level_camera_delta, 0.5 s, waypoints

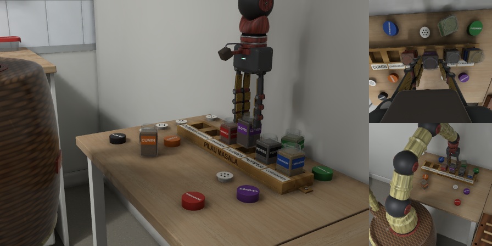R 166 299 976, 0 100 0, 51 0 -86, 45. Base. Camera 416, 0 31 95, 100 -1 0

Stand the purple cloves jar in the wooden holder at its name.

R501513502500500500495 B500500500
